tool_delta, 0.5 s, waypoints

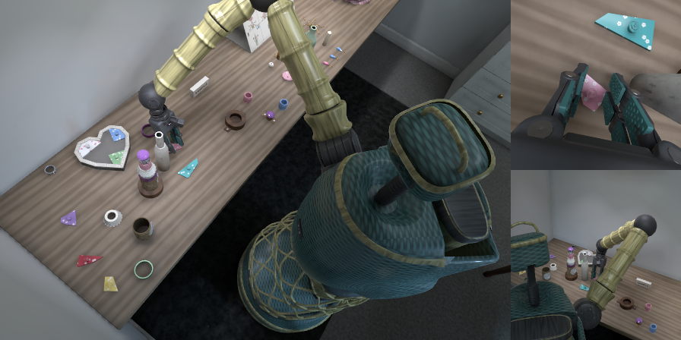R -126 1113 681, 27 95 -18, -57 1 -82, 33. Base. Camera 1154, 15 87 47, 99 -17 0

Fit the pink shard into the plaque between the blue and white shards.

R500500506500500500493 B500500500
